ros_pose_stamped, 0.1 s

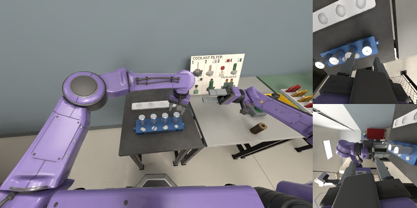R 471 -261 268, 0 100 0, 22 0 -97, 60. L 472 -123 162, 1 0 -100, -42 -91 0, 56. Camera 127 -3 636, 63 -1 -77, -2 -100 0
right_pose: {position: {x: 0.4710, y: -0.2611, z: 0.2685}, orientation: {x: -0.702, y: -0.079, z: -0.081, w: 0.703}}
right_gripper: {position: 0.0596}
left_pose: {position: {x: 0.4716, y: -0.1227, z: 0.1618}, orientation: {x: 0.977, y: -0.215, z: 0.003, w: 0.002}}
left_gripper: {position: 0.0564}

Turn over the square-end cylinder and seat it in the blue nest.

right_pose: {position: {x: 0.4709, y: -0.2604, z: 0.2687}, orientation: {x: -0.703, y: -0.079, z: -0.081, w: 0.703}}
left_pose: {position: {x: 0.4603, y: -0.0958, z: 0.1946}, orientation: {x: 0.977, y: -0.215, z: 0.002, w: -0.002}}
